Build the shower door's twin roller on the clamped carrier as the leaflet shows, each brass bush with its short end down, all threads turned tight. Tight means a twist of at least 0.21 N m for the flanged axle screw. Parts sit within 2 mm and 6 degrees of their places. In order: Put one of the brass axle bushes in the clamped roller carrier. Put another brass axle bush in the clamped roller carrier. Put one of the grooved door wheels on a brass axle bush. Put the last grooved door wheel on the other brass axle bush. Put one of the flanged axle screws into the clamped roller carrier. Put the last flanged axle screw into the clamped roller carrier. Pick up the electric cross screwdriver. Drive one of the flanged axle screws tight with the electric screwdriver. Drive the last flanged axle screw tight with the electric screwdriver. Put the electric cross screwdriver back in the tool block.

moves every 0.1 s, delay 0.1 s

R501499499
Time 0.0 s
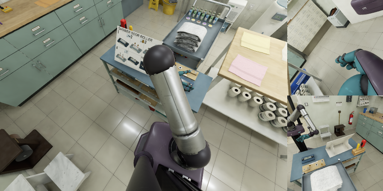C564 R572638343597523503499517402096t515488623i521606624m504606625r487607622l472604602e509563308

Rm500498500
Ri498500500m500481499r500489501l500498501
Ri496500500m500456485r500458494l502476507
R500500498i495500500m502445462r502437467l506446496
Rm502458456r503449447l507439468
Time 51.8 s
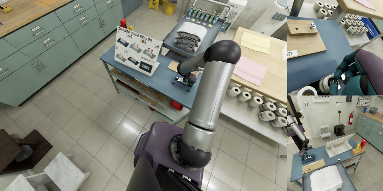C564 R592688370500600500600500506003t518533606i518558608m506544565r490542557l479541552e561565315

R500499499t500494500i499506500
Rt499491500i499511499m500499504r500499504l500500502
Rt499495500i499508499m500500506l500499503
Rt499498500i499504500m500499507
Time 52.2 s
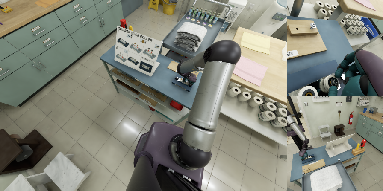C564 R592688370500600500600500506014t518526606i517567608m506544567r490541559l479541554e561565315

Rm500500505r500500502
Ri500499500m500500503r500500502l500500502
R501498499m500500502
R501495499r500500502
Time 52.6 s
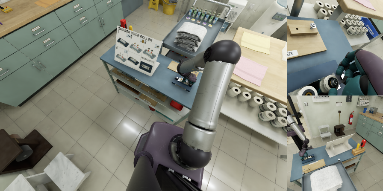C564 R592688370500600500600500506016t517526606i517568608m506544573r490541562l478540556e561565315

R502491500r500500502l500500502
R506489505500501500500
R511490511r500500502
R520494521501502500500l501500501
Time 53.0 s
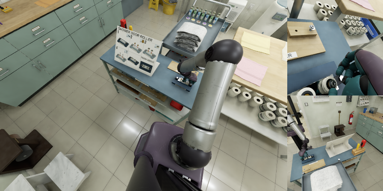C564 R593686371500600500600500505015t517526606i517568608m506543574r490541565l478540558e563564314

R528499529500503500500r500499501
R535502537500504500500
R538505541500504500500l500499501
R538506540501504500500e516539515
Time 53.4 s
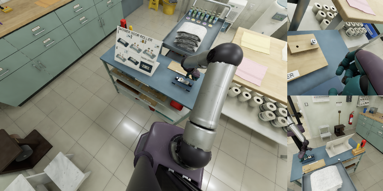C564 R603686381500600499600500502015t517526606i517568608m506543574r490540566l479540559e569573317

R535506536501503500500e513539514
R528505530501502500500
R523504524501502500500
R518503519
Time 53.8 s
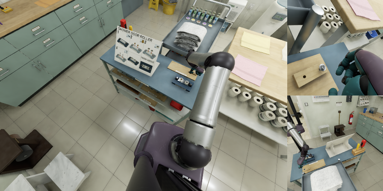C564 R614688393500600499600500498015t517526606i517568608m506543574r490540566l479539560e573585321

R514502514
R509501509
hold
hold
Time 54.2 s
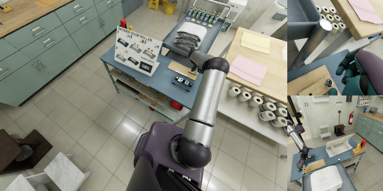C564 R619689398500600500600500497015t517526606i517568608m506543574r490540566l479539560e574591322

hold
R500503498
R500506498
R500510498
R500511498
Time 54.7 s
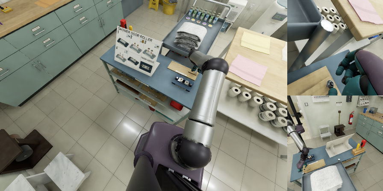C564 R619690398500600500600500497015t517526606i517568608m506543574r490540566l479539560e575592322

R500510498
R500509498500501500500
hold
hold
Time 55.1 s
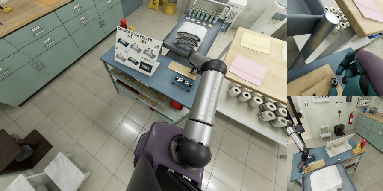C564 R619694398500600500600500496015t517526606i517568608m506543574r490540566l479539560e575594323

hold
hold
Rt501505500i501495500
hold
Ri500495500
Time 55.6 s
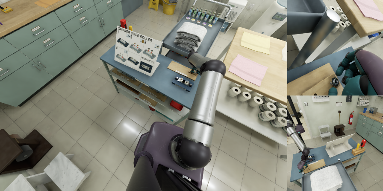C564 R619694398500600500600500496010t518529606i518565608m506543574r490540566l479539560e575594323

Rt500502500i500495500
Ri501495500
Rt500502500i501495500
Rt500503500i501495500
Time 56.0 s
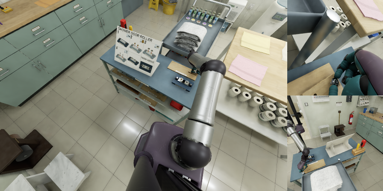C564 R619694398500600500600500496006t518531607i519560608m506543574r490540566l479539560e575594323

Rt500500499i500499499l500500499
Rt500502498i500497498m500500497r500500497l501500498
Rl501500497
R501498499t500504499i500497499m500500497r500500497
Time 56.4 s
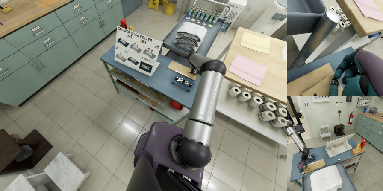C564 R619694398500600500600500496004t518532606i518558607m506543572r490540564l479539558e575594323

R501495498m500500497r500500497l501500497
R500490498m500500497r500500497
R499484498t501503499i501496499m500500497r500500497l500500498
R494480496500499500500m500500497l500501498
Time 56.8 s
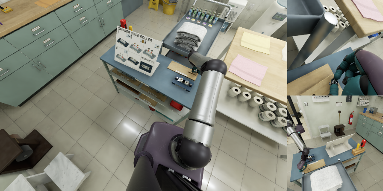C564 R619692398500600500600500496003t517533606i518558608m506543568r491540561l479539555e575592322

R486478491
R474478484500498500500t500504498m500501498r499501498
R462481476500497500500m500501498l500501499e481459491
R453486471500496500500
